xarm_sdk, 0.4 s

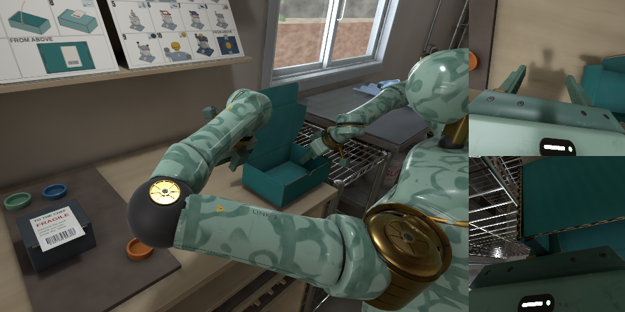R 521 -179 49, 59 0 -81, 0 100 0, 9. L 531 193 136, 43 -1 -90, -3 -100 0, 80. Base. Camera 50 604 521, 64 -61 -47, -67 -74 5
right.set_servo_cartesian([520.9, -179.0, 48.6, 179.9, 36.2, -179.9])
right.set_gripper_position(70)
left.set_servo_cartesian([531.2, 193.0, 136.3, -179.9, -25.2, -1.5])
left.set_gripper_position(616)
base.move(0.0, 0.0, 0.0)

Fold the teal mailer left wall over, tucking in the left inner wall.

right.set_servo_cartesian([521.6, -178.0, 48.4, 179.8, 36.2, -180.0])
right.set_gripper_position(0)
left.set_servo_cartesian([531.8, 194.0, 135.5, -180.1, -25.2, -1.5])
base.move(28.6, 58.0, -0.2)
